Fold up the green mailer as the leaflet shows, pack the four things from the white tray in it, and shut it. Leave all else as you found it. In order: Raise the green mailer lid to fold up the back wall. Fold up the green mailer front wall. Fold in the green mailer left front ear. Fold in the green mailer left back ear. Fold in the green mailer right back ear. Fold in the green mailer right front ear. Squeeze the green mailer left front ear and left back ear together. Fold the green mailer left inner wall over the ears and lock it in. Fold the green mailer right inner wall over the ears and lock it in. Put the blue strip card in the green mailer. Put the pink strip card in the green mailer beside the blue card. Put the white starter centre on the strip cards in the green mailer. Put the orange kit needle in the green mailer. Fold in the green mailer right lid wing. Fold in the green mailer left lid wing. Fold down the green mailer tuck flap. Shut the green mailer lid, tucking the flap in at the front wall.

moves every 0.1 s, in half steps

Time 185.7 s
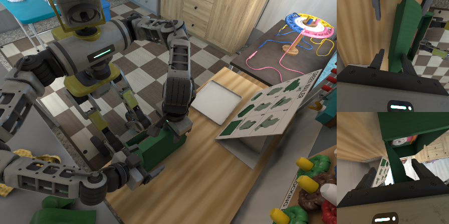C555 R496642302561553558431500572098e393604287 L511626314500600501439499579047e513579386

R470500476
R452498460
R448498450
R460502450
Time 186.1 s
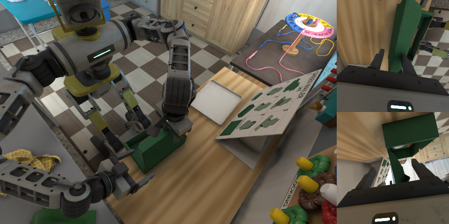C555 R487641294562553558431501573098e386605287 L511626314500600501439499579047e513579386

R488512452500502500500 L500508500498500498500
R522522446500504500500e544506496 L494508506494498496500
R546530442500506500500e572510496 L488508514492496494500
R554534444500506500500 L484510520490494492500
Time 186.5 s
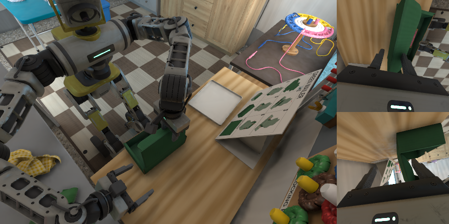C555 R490646282563553557433500574098e394607287 L510627316502600497438503578046e516577389

R556534464500506500500 L482510522488494490500
R558532502 L482512522486496490500
R564532534 L482514522486500490500
R570534554 L482516522488500490500
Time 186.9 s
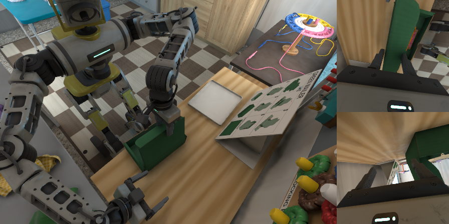C555 R503653281564553555435500576098e408611288 L506629321510599488436516575046e522573397

R570536562 L482518520490500490500
R566534562 L482520522492500492500
R558528556 L484524520496500496500
R544520548e530502510 L484528518498500498500
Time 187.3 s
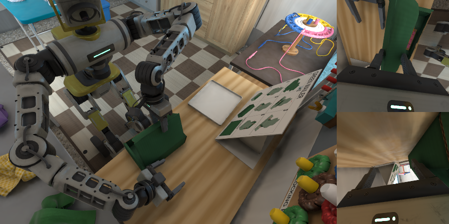C555 R517660294564553555435500576098e417615292 L502632326516597481438525574048e524572401

R530510540 L486532518498500498500e504502508
R522504530 L488532516e502500504
R514502522 L490534512
L494540508
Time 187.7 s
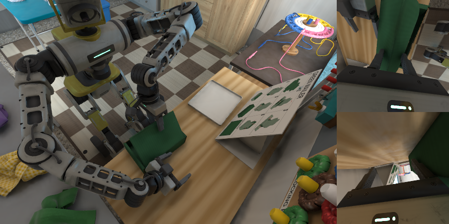C555 R522662301565553555435500576098e421615293 L499638330517596480438527574047e525572402

L496542506502500502500
R500502502 L496540506502500502497
L494538506506500504500
L494532508512500510508
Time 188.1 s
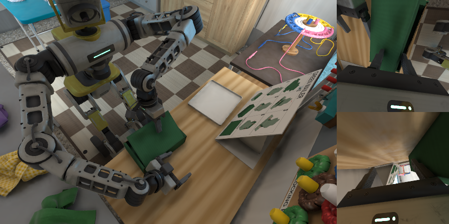C555 R523662301565553555435501576098e421615293 L497645332516597481438525574046e526575401

L494524508514500512510
L496512504510500508500
L500508502
L500506500
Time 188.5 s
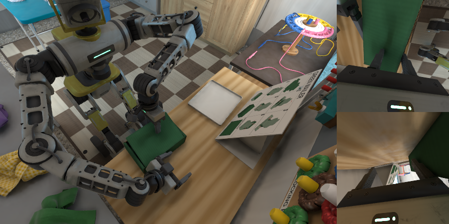C555 R523662301564553555435500576098e421615293 L496648333510599487436516575047e526578400

L500504498502500500490
hold
hold
hold
hold
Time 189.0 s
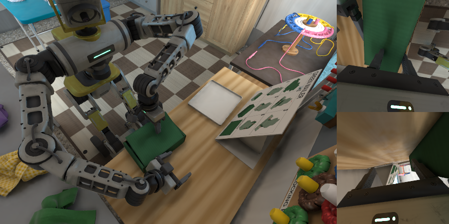C555 R523662301564553555435500576098e421615293 L496648333511599488436516576048e526578400

hold
hold
R498498500
L500502500
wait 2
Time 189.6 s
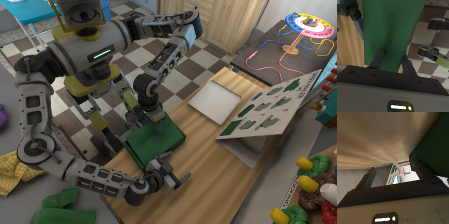C555 R522662301565553555435500576098e420615292 L496648333511599488436516576048e526578400

L496510508508498508500
L492518514514496514500
L492528514516498514500e502518492
L494536512516498512507
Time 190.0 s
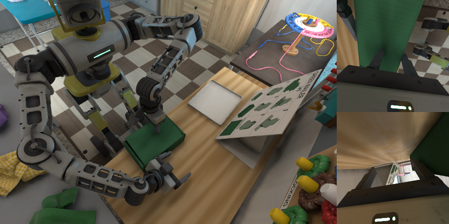C555 R522661302565553555435500576098e420615292 L494651335504600495435506575050e527580399

L496534508512498510500
L500528504
hold
hold
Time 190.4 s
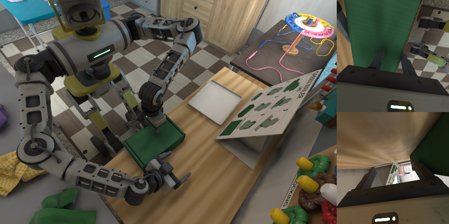C555 R522661302565553555435500576098e420615292 L494654336500600499434501575046e527583398

hold
L500514502502500500500
hold
hold
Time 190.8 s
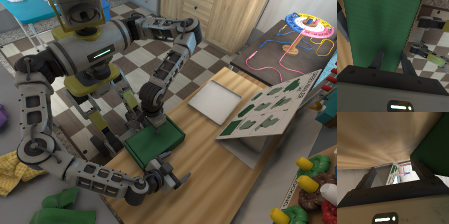C555 R522662302564553555435500576098e420615292 L494654336500600500434500575046e527583398

R496494492 L500502502
R490486482500498500500 L502486502
R476474466 L504458504500498500500
R460468454500498500500 L510436510500494500500
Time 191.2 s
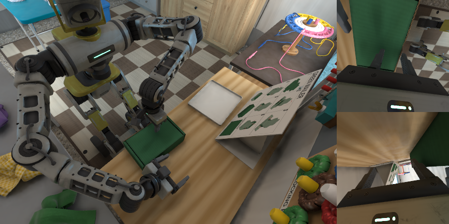C555 R518657296564553556434500575098e419613292 L495648337500600500433500574046e527581399

R444466442 L526440530500488500500e512464540
R436464438 L544454550500480500500
R434460440 L556464564500474500500
R434464440 L560468570500472500500
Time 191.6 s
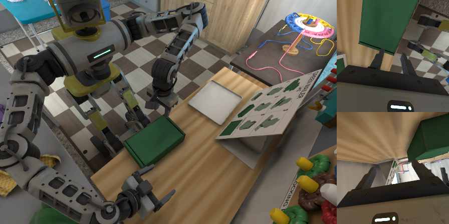C555 R504649283564553556434500575098e409610288 L505638348500600500422500563046e532575412

R438466444 L558472568500472500500e524486582
R446470452 L552476562502476500500e516488574
R462480466 L536482542502482500500
R480488480 L522490524500490500500
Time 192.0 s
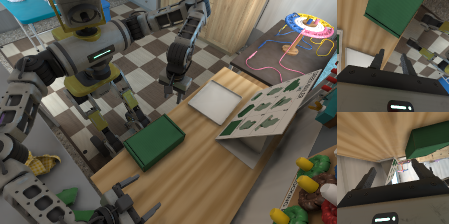C555 R494644273564553556434500575098e403607287 L514633360499600500413500549046e536573428

R492494490 L510496512500496500500
R496498496 L504498504
hold
hold
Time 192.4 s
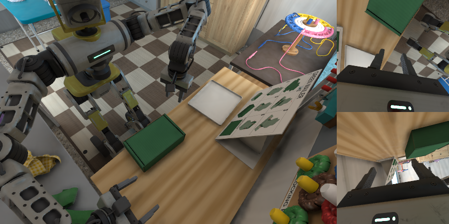C555 R493643272564553556434500575098e402607287 L515633361499600500412500548046e537574430

L500500500
hold
hold
hold
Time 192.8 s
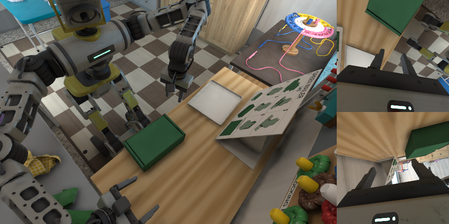C555 R493643272564553556434500575098e402607287 L515633361499600500412500548046e537574430

hold
hold
hold
hold
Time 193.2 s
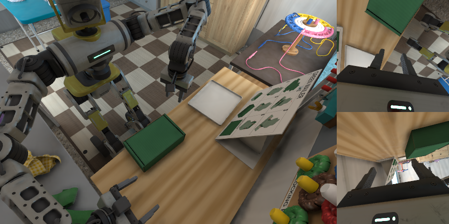C555 R493643273564553556434500575098e402607287 L515633361499600500412500548046e537573430

done
